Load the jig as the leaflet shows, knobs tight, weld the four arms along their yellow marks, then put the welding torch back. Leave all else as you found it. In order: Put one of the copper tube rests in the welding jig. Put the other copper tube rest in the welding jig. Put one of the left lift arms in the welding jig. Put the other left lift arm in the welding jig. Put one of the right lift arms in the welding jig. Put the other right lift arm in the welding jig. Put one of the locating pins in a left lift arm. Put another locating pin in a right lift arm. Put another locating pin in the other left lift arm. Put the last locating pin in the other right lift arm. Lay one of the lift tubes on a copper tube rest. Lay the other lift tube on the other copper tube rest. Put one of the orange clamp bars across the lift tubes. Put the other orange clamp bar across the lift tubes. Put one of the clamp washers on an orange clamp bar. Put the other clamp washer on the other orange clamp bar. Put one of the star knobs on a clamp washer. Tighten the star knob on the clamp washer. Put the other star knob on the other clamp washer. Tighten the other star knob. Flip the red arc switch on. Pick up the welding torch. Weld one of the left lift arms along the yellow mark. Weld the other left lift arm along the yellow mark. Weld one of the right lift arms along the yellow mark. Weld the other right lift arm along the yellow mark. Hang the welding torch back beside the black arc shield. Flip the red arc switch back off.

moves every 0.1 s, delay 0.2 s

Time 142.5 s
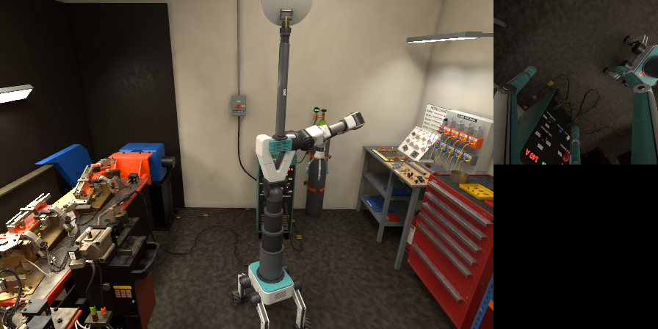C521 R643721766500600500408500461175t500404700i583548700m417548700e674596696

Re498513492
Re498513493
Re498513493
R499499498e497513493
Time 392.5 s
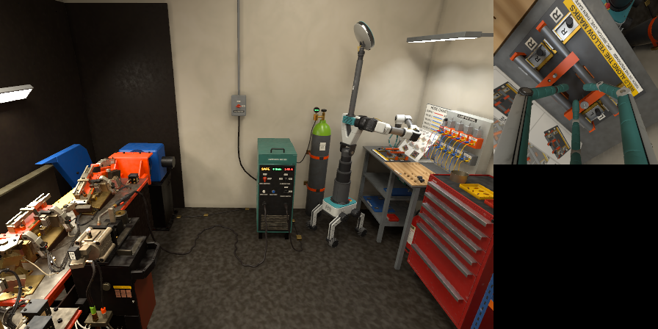C521 R880716938501600501471500596034t500477700i521512699m480512700e869662851

R475499432499505501500
R475499432499506501500
R475499432499505501500
R475498432499505500500
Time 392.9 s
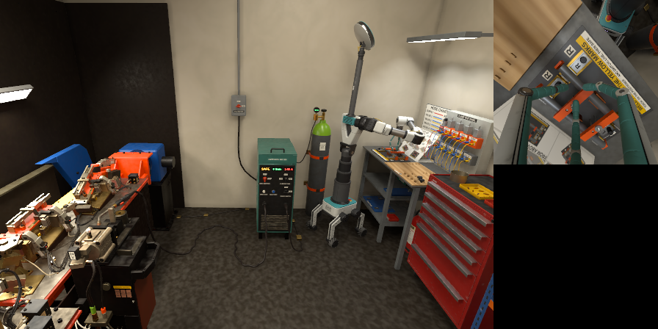C521 R872716916500600501477500597034t500477700i520511699m480512700e863661829

R475499432499505501500
R475498432500505500500
R475499432499505501500
R475499432499505500500
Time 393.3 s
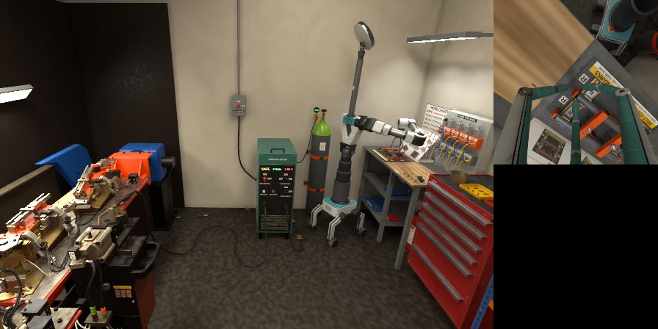C521 R864716894500600500483500598034t500477700i520511699m480512700e852657807

R475499433499505501500
R475499432500506501500
R475498432500506501500
R475498432500505500500
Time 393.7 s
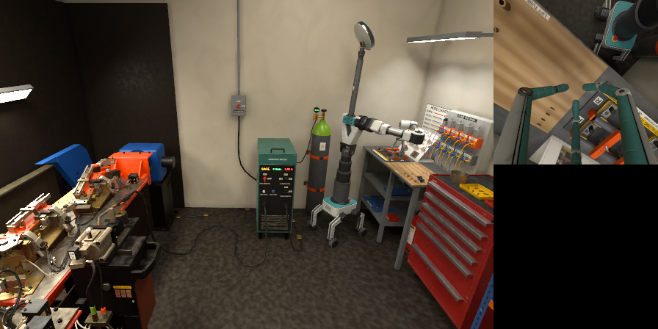C521 R857717872500600500488500599034t500477700i520511699m480512700e833646787

R475498433500505500500e413445466
R475498433500505500500e411449475
R475498433500505500500e409455482
R475499432500505500500
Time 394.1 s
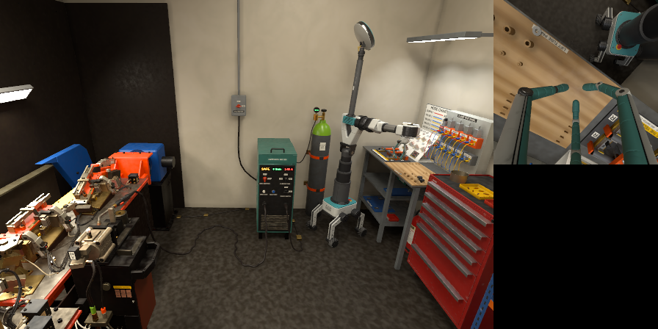C521 R850716850500600500494500600034t500477700i520511699m480512700e806628774

R476502433500505500500
R476506436500505500500
R479519442e444484504
R482530450e462493503
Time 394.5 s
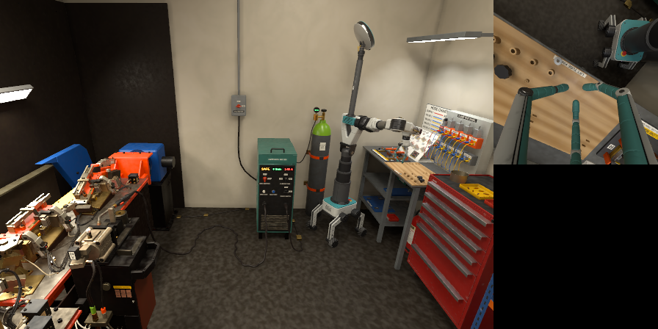C521 R842717828500600501499499600034t500477700i520511699m480512700e779616772

R487528466499501500500e481500502
hold
R497506494
hold
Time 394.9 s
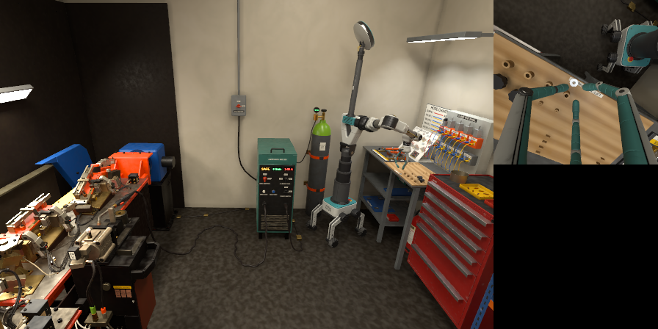C521 R837725815500600500501500600034t500477700i520511699m480512700e768614773

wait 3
R500499502
R501499503
hold
R501499502
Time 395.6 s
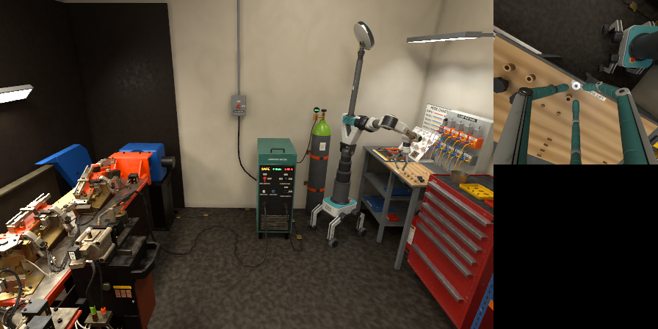C521 R837726815500600500501500600034t500477700i520511699m480512700e769614773

hold
hold
R500514501
R500528502
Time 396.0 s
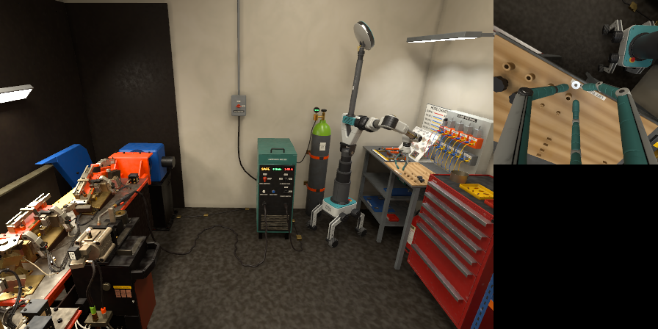C521 R838726815500600500501500600034t500477700i520511699m480512700e769614773

R500534502
R500529501
R499518501500500500500
hold
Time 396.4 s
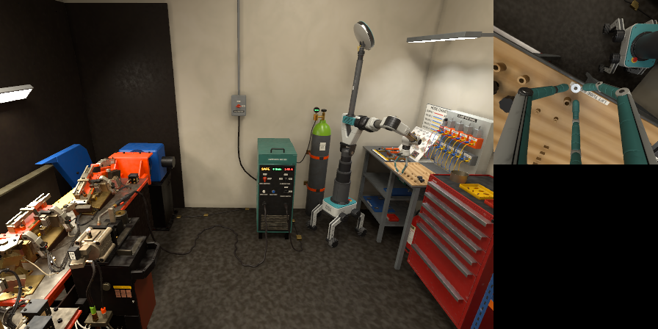C521 R838735815500600500501500600034t500477700i520511699m480512700e774616772

hold
hold
Rt500503500i497499500m502498500
Rt500505500i496498500m504497500
Ri496498500
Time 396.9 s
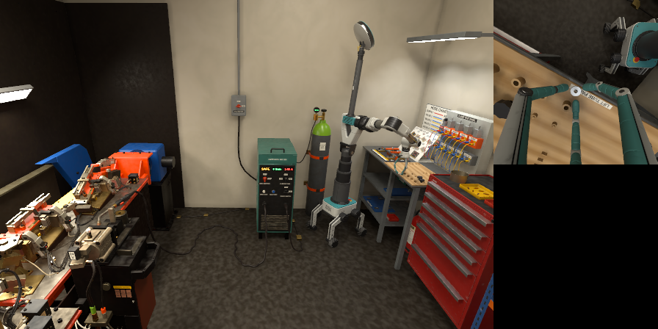C521 R838737815500600500502500600033t500477700i520511699m480512699e775617772

Rt500505500i496497500m504498500
Rt500505500i496497500m504498500
Rt500505500i499500500m504498500
Rt500505500i500501499m504498500
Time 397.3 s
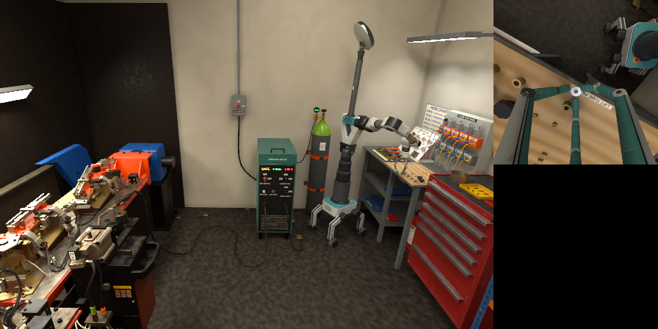C521 R838737815500600500502500600022t500482700i516508700m485509699e775617772

Rt500505500m504498500
Rt500505500m504498500
Rt500503499i496497499m503498499
Rt500506497i490494497m508495496
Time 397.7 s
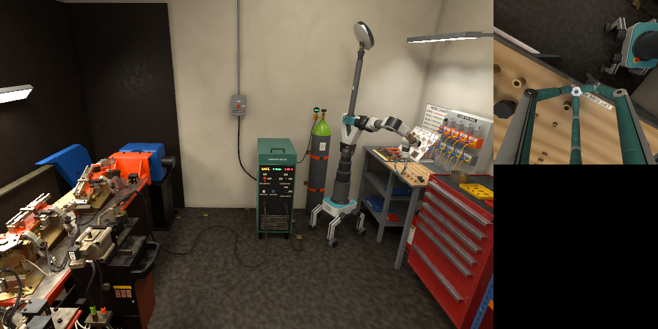C521 R838737815500600500502500600018t500486700i516509699m489507700e775617772

hold
Rt500506498i493496498m506496498
Rt500504499i493497498m506497498
Rt500505499i492496498m507496498
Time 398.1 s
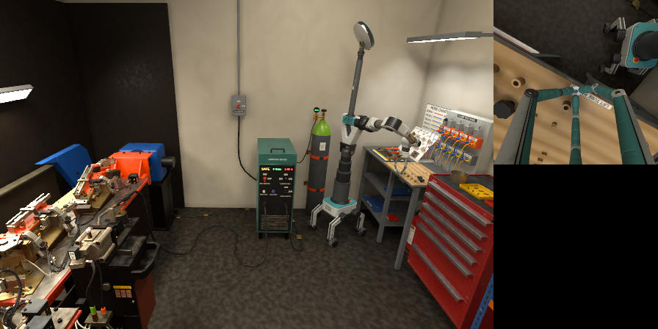C521 R838737815500600500502500600010t500489698i512506698m491505697e775617772

Rt500506498i491495497m509495497
Rt500507498i489494497m510494497
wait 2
R503482508500499500500e496501500
R506463516500497500500e495499501
R511448528500492500500
R514445537500489500500
R518456547500486500500
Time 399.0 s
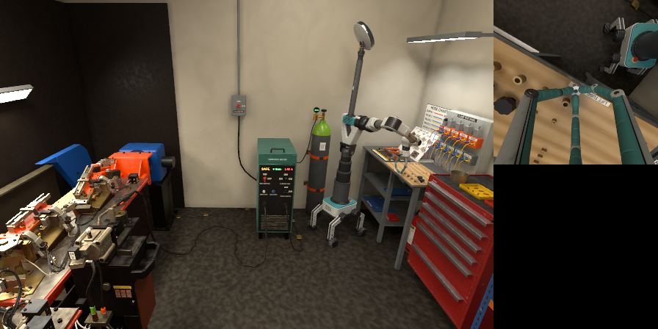C521 R839731818500600500500500600009t500489698i511506699m491505699e774616772

R521469554500485501500e550519498
R524482560500485501500
R526491564500485500500
R527496567500485500500
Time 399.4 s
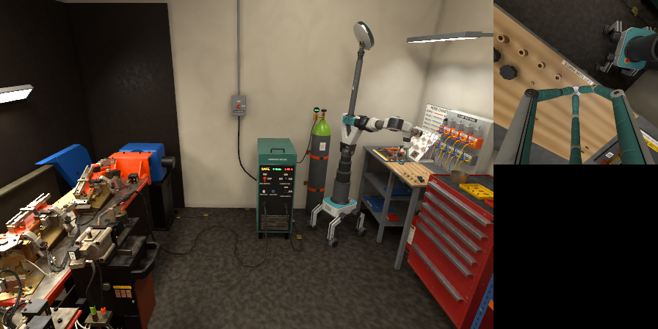C521 R845717832500600500485500599009t500489698i511506699m491505699e788621772

R527499568500485500500
R526499568500485500500
R527499568500485499500
R526499568500485499500
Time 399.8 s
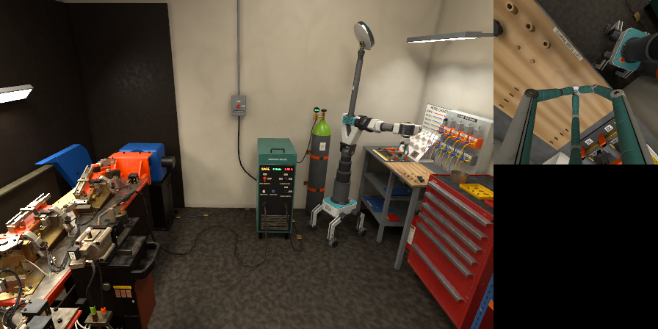C521 R854716852499600500469500595010t500489698i511506699m491505699e815634777

R526499568500485499500
R526499568500485499500e563538554
R525498568500485500500
R526498567500485499500
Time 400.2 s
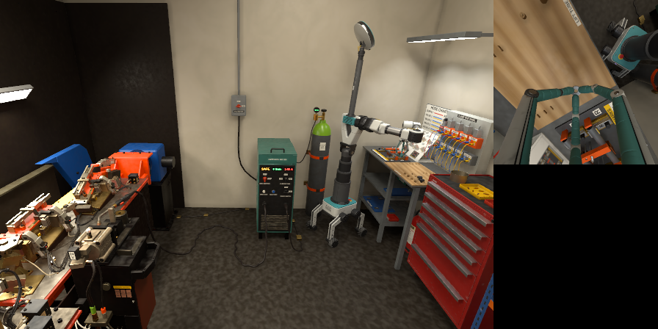C521 R863716874499600500453500588010t500489698i511506699m491505699e839650792

R525498567500485499500
R526498567501485499500
R525499567501485499500
R526499567500485499500
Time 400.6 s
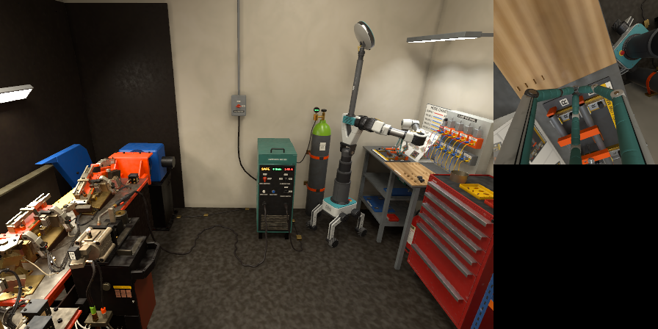C521 R871716895499600499439500579010t500489698i511506699m491505699e855658813

R525500567500485499500
R525502566500489499500
R523506560
R516506543
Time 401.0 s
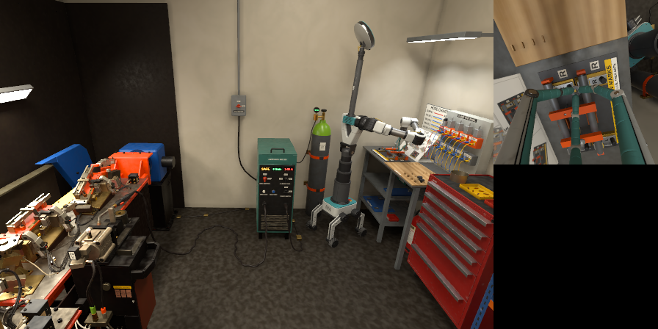C521 R880716916499600499427500568010t500489698i511506699m491505699e865662834

R508503524501499499500
hold
hold
hold
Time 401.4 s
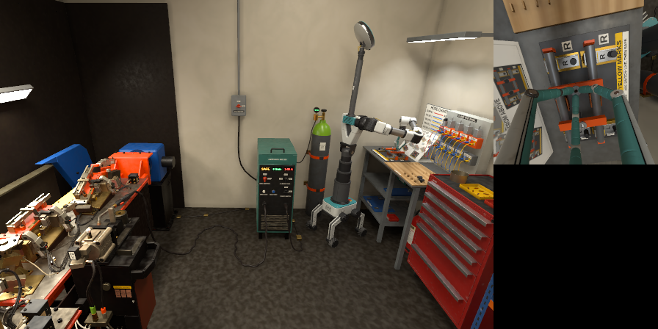C521 R886718930499600499424500566010t500489698i511506699m491505699e868663845

hold
hold
R498499500
R497499499
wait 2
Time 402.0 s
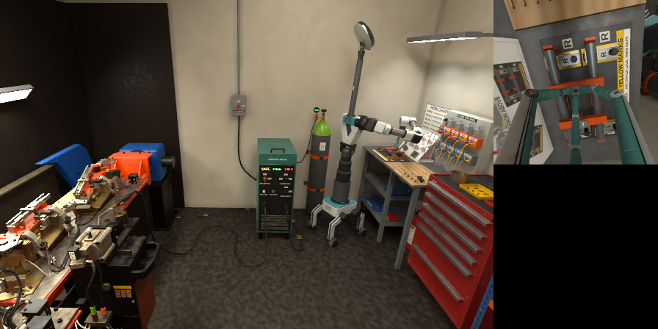C521 R886718930500600500424500565010t500489698i511506699m491505699e868663844

hold
hold
R499501501
R499503501
R499507501
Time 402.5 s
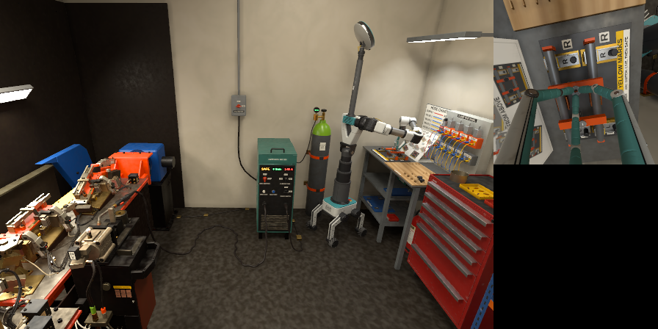C521 R885718929500600500424500565010t500489698i511506699m491505699e868663844

R499508501
hold
R498503501
hold
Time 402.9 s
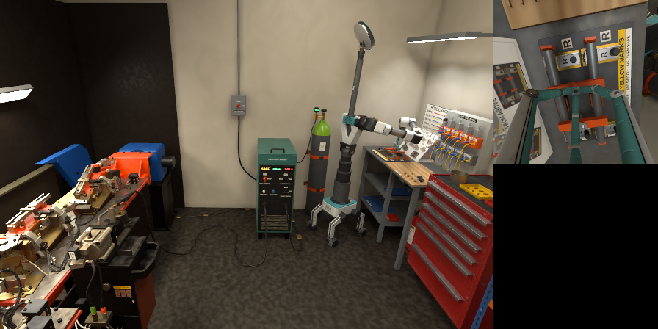C521 R886721930500600500424500565010t500489698i511506699m491505699e868664844

hold
hold
R499504500
R499508500
R499509500
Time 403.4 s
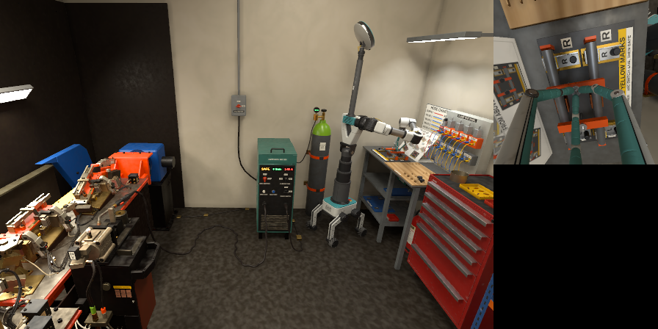C521 R885721930500600500424500565010t500489698i511506699m491505699e868664844

hold
hold
hold
R499501500499500500500t500506498i491495496m509496496
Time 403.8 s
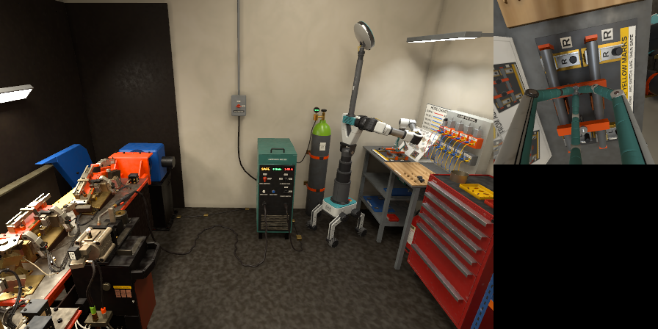C521 R885724930500600500424500565010t500489698i511506699m491505699e867665844

Rt500500499i497499498m502500498
Rt500493501i504502500m494504500
Rt500490502i506504502m491506502
Rt500490502i508505502m490506502
Rm496502501
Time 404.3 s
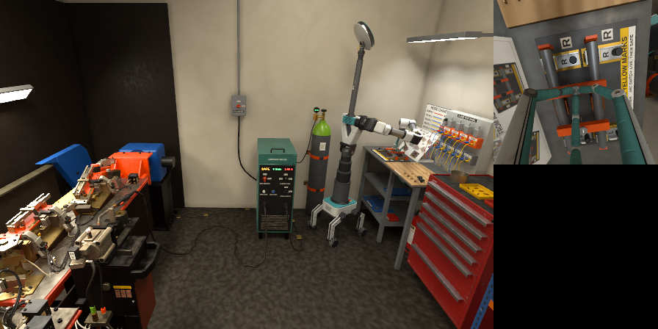C521 R885724930500600500424500565020t500483699i514508699m486508699e867665844

hold
hold
R497484492500499500500t500495501i505503501m497502500
R495472481500497500500t500488501i511506501m492505500
R493471462500490500500t500489500m491505500
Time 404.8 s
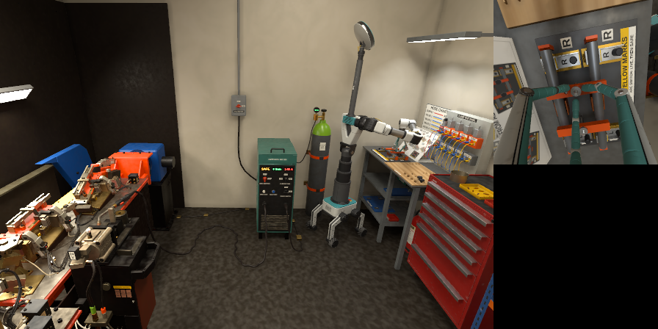C521 R886724929500600499424500565029t500479699i518511699m482510700e867665844

R490481444500483500500t500495500i505503500
R488492433500478500500t500500499i500500499m498501500
R487497427500476500500e471485429
R486498426500475500500t500501500
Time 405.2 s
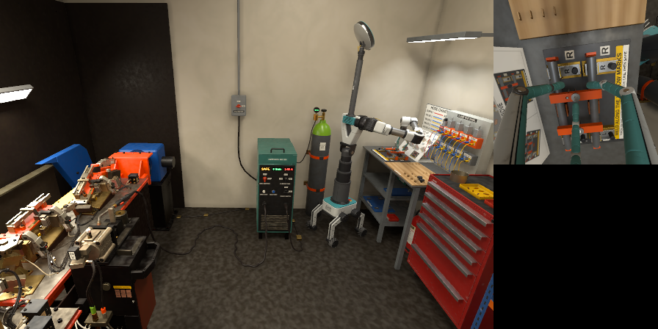C521 R884717917500600500417500556052t500467700i528516700m473516700e864661829

R487499427500474500500
R487499427499474501500
R487499427499474501500
R487498427499475501500
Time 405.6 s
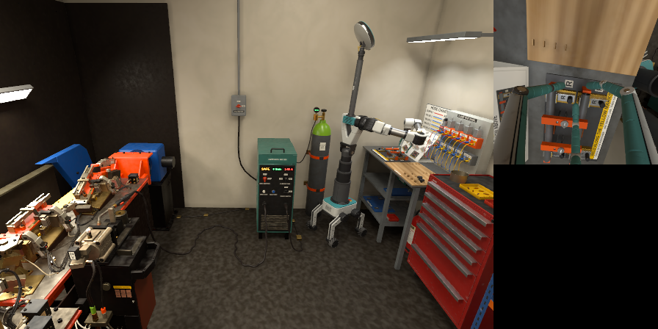C521 R880717894501600500405501531050t500468700i527516699m473516700e852655807

R486498427500475500500
R487498427500475500500
R487498427500474500500
R487498426499474500500
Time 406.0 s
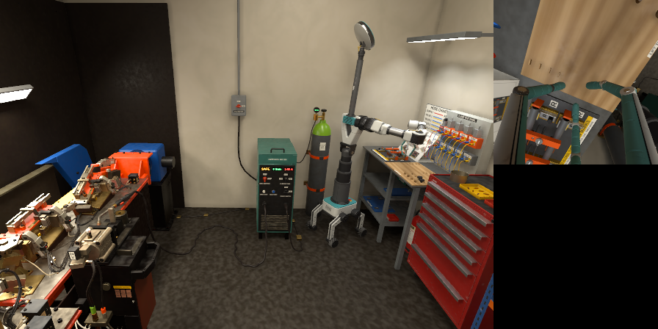C521 R876717870500600500400500504050t500469700i527516699m473516700e835646788

R487498426499474500500
R487498426499474500500e435464472
R487498427500474500500
R487499427500475500500
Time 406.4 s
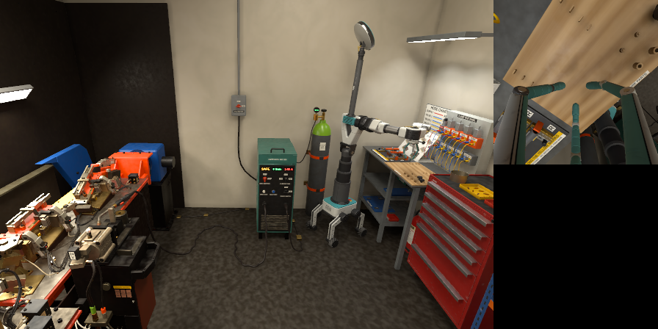C521 R872716846500600500403500476050t500469700i527516699m473516700e814634777

R487499426500475500500
R487499426500475500500
R487498426500474500500e450483494
R487498427500474500500e453489495
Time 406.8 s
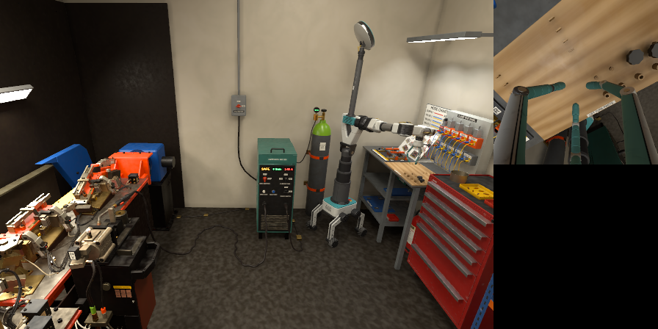C521 R869716823500600500413500450050t500469700i527516699m473516700e795624772

R487500428500476499500
R488511432499483499500
R489521441499490500500
R492521460
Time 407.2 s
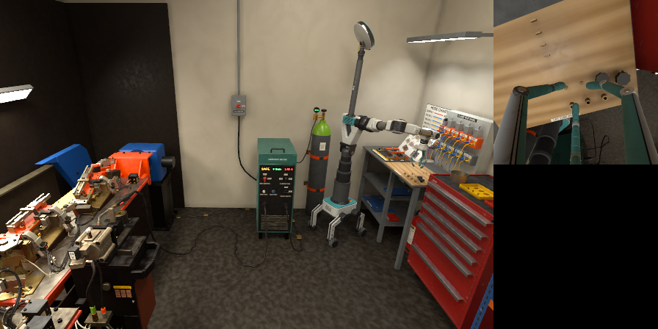C521 R865716802500600501428500430050t500469700i527516699m473516700e784622771

R496513478
hold
hold
hold
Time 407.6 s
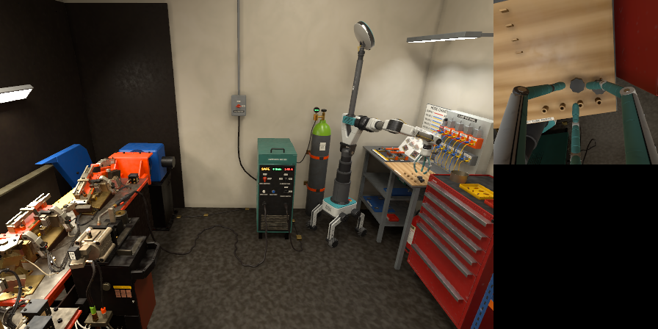C521 R863723786500600500435500424050t500469700i527516699m473516700e779621771

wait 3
R500498503
R501499503
hold
hold
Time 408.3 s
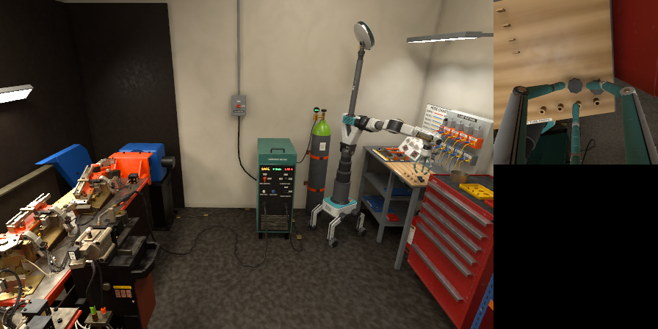C521 R863723786500600500434500424050t500469700i527516699m473516700e779621771

hold
R499498501
hold
R499506501
R499521501
R499530500e510512498
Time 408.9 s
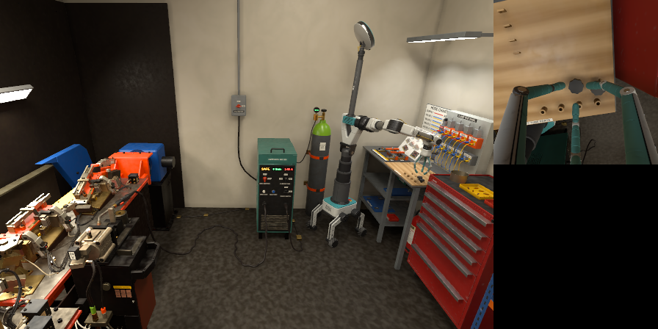C521 R863723786500600500435500424050t500469700i527516699m473516700e779621771

R499531500
R499523500
hold
R499505501
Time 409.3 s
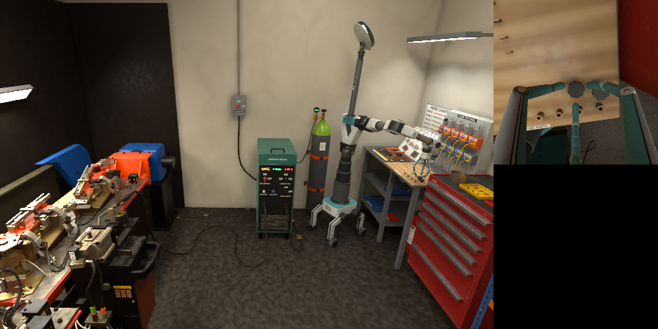C521 R863731786500600500435500424050t500469700i527516699m473516700e782624770

hold
hold
hold
Rt500503500i498499501m503499500
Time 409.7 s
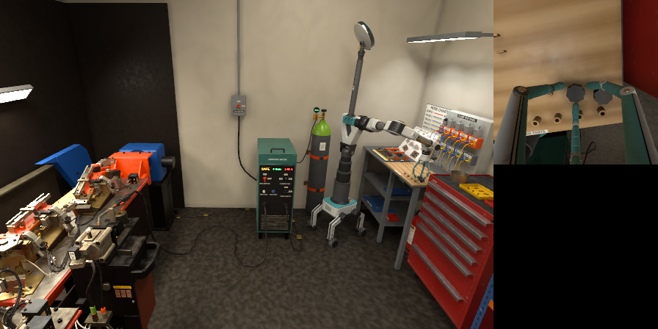C521 R863734786500600500435500424050t500469700i527516699m473516700e782624770

Rt500506500i496498501m505497500
Rt500506500i496498500
Rt500506500i495497500m504497500
Rt500506500i495497500m504497500
Rt500501500i495497500m505497500
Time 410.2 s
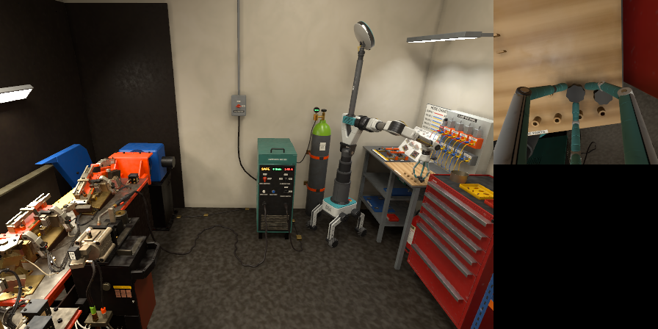C521 R863734786500600500435500424039t500475700i523514700m477513700e782624770

Rt500508498i491495497m509495497
Rt500521492i475485489m525486489
Rt500534486i460477480m540477480
Rt500536485i457475477m543475478
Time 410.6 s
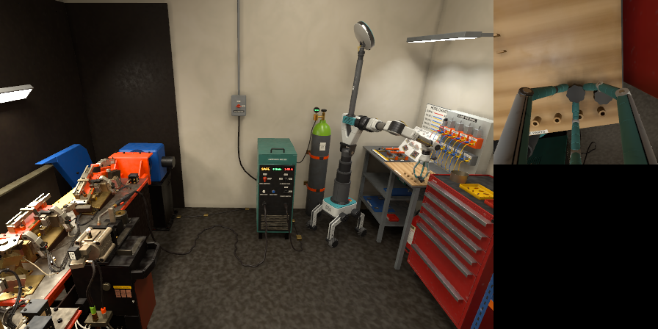C521 R863734786500600500435500424033t500478699i520512700m480512699e782624770

Rt500534486i457474477
hold
Ri458473477
hold
hold
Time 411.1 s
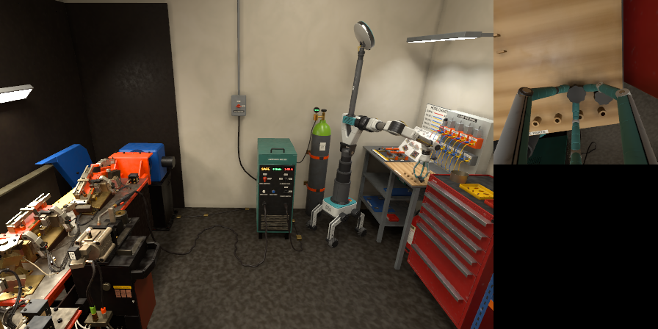C521 R863734786500600500435500424032t500479698i519513699m480512699e782624770

hold
R500477506500498500500
R501457513500495500500
R502444526500485500500
R503445538500474500500t500533487i458472477m543475478e501496501
R506458551500465500500e512504500
R508472560500460500500e523509500
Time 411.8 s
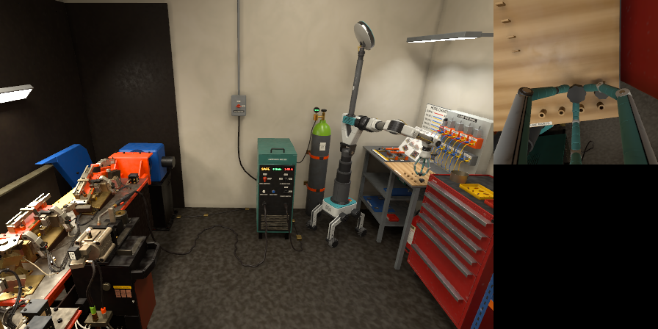C521 R863722791500600500441500419032t500480698i519513699m480512699e780621771

R509485567500459500500e534513501
R509492571500459501500e541515502
R508496573500459501500e548518505
R508498574501459501500e551521507
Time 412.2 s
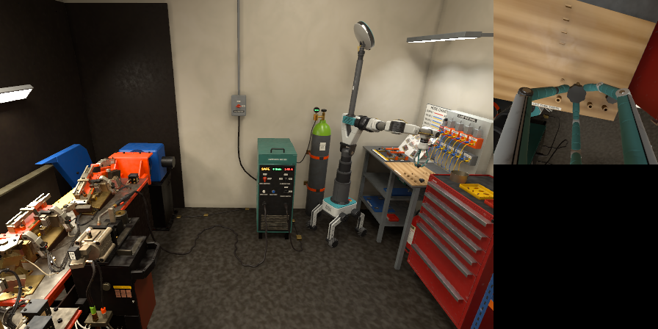C521 R866713809501600500480500402032t500480698i520513699m481512699e789624771

R508499574501459500500
R509499574501459500500
R508499574501459500500
R509499574500459500500
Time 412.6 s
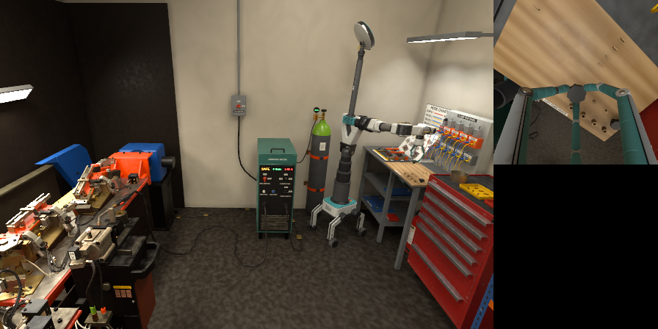C521 R869713832500600500525500403032t500480698i520513699m481512699e806631774

R508498574500460500500
R508498574500460499500
R508498574501460499500
R508499573501459500500
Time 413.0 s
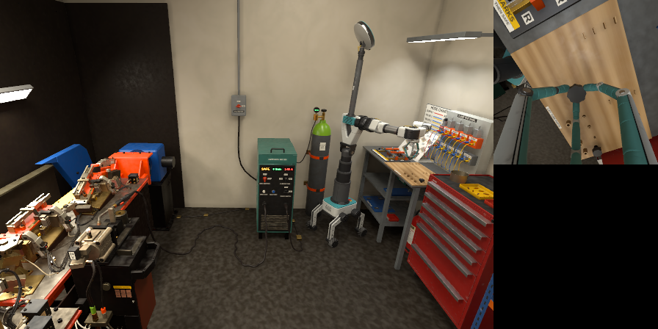C521 R872713856499600500565500424032t500480698i520513699m481512699e827641783

R508499573500459500500
R508499573500459500500e553523556
R508498574500459499500e549518559
R507498574500459499500
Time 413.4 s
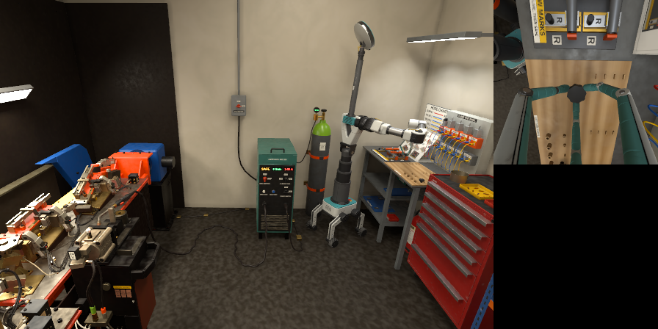C521 R876713879499600500592501460032t500480698i520513699m481512699e846651799

R507498573500459499500
R508498573500459499500t500532488i458471477
R508498573500459499500
R508499574501460499500
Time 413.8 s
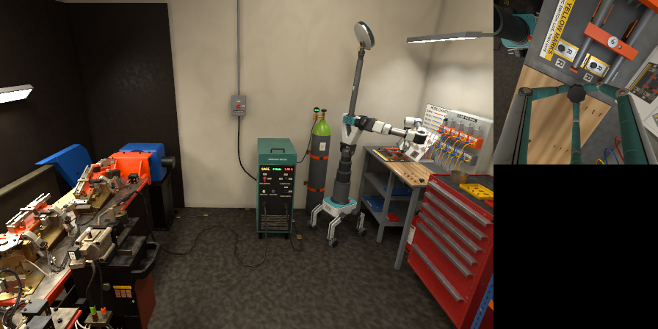C521 R879713902499600500600501505032t500480698i520513699m481512699e860656820

R507499574501460500500
R507499573501460500500i456474476m542474478
R508498573500462499500
R508499572500467499500
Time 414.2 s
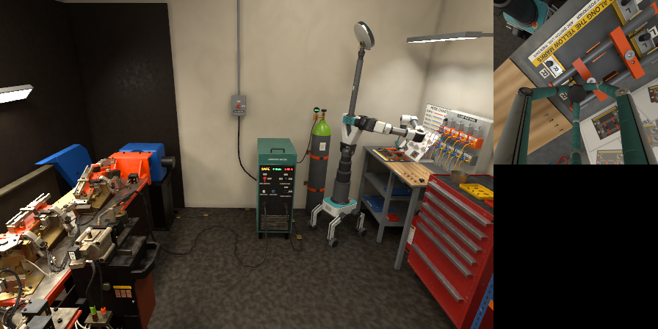C521 R882713925499600500588501547031t500480698i521511699m481512699e869657843

R507504570500478499500
R507507565501488499500
R504508546
R502504526
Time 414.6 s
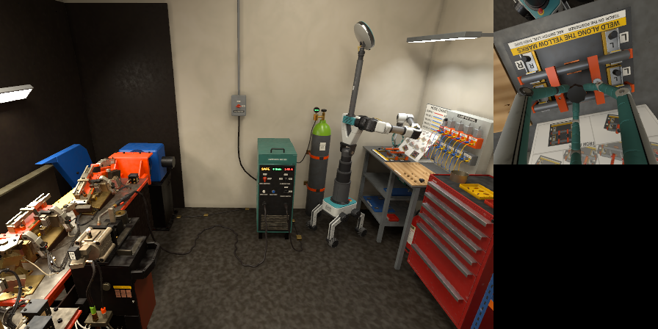C521 R885714948499600499567501574031t500480698i520511699m481512699e871657865

hold
hold
Ri455474476m543474477
hold
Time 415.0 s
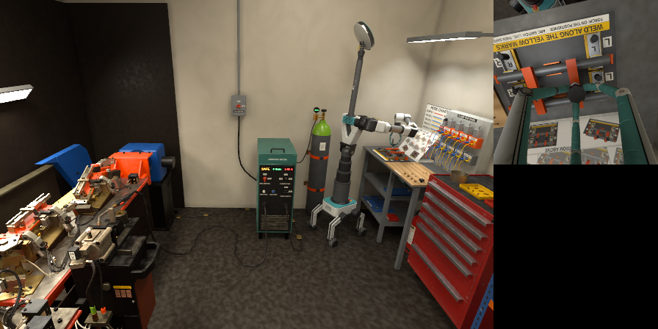C521 R886716957500600500565500576031t500480698i520511699m481512699e871657870

hold
hold
R497498499
hold
hold
